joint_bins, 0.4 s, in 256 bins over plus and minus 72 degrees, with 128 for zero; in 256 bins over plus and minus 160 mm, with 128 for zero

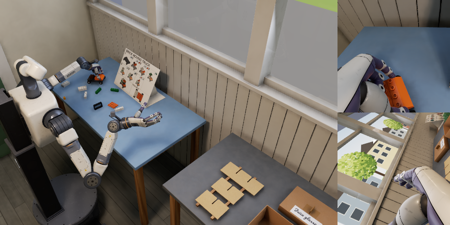R joints 1 28 22 137 -26 -52 140, 479 -471 367, 93 -1 36, -2 -100 1, 96, tips 15 -12 123, 21 106 124, 4 106 125, -13 107 122, -28 104 102. L joints 38 43 -20 80 32 -69 55, 681 434 54, 22 -26 -94, -76 -65 0, 38, tips 16 -10 124, 16 -82 126, 7 -44 64, -9 -41 57, -21 -41 52. Torso joints 579. Base. Camera -289 -1476 1410, 51 57 -65, 74 -67 -2

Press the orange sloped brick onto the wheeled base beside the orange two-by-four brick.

129 128 127 128 128 128 128 255 128 128 128 128 128 128 128 128 128 128 128 128 128 128 128 127 127 128 126 127 131 127 61 128 128 128 128 128 128 128 128 128 127 127 127 128 128 128 128 128 128 128
